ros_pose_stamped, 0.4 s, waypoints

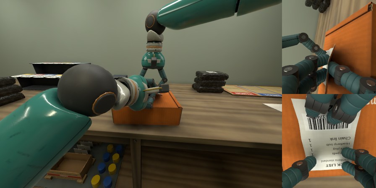R 585 -65 919, 0 2 -100, 8 100 2, 37, tips 0 -27 145, 12 26 147, -12 27 147. L 511 -59 927, 79 -51 -35, -43 -4 -90, 0, tips 0 5 144, 12 -6 146, -12 -7 146. Base. Head -2 23. Camera 200 -4 1056, 92 -4 -38, -4 -100 0
right_pose: {position: {x: 0.5847, y: -0.0649, z: 0.9193}, orientation: {x: -0.041, y: -0.999, z: -0.010, w: 0.001}}
right_gripper: {position: 0.0369}
right_thumb: {thumb_x: 0.0000, thumb_y: -0.0275, thumb_z: 0.1453}
right_index: {index_x: 0.0115, index_y: 0.0264, index_z: 0.1466}
right_middle: {middle_x: -0.0115, middle_y: 0.0266, middle_z: 0.1466}
left_pose: {position: {x: 0.5109, y: -0.0585, z: 0.9273}, orientation: {x: -0.485, y: 0.664, z: -0.532, w: 0.204}}
left_gripper: {position: 0.0000}
left_thumb: {thumb_x: 0.0000, thumb_y: 0.0048, thumb_z: 0.1443}
left_index: {index_x: 0.0115, index_y: -0.0060, index_z: 0.1463}
left_middle: {middle_x: -0.0115, middle_y: -0.0068, middle_z: 0.1457}
base: {forward: 0.0000, left: 0.0000, turn_left: 0.000}
head: {pan: -0.041, tilt: 0.393}

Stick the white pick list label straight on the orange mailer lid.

right_pose: {position: {x: 0.5842, y: -0.0656, z: 0.8995}, orientation: {x: -0.041, y: -0.999, z: -0.010, w: 0.000}}
right_gripper: {position: 0.0370}
right_thumb: {thumb_x: 0.0000, thumb_y: -0.0271, thumb_z: 0.1455}
right_index: {index_x: 0.0115, index_y: 0.0257, index_z: 0.1462}
right_middle: {middle_x: -0.0115, middle_y: 0.0273, middle_z: 0.1466}
left_pose: {position: {x: 0.5108, y: -0.0586, z: 0.9270}, orientation: {x: -0.485, y: 0.664, z: -0.531, w: 0.203}}
left_thumb: {thumb_x: 0.0000, thumb_y: -0.0144, thumb_z: 0.1332}
left_index: {index_x: 0.0115, index_y: 0.0157, index_z: 0.1344}
left_middle: {middle_x: -0.0115, middle_y: 0.0104, middle_z: 0.1368}
base: {forward: -0.0002, left: -0.0001, turn_left: 0.000}
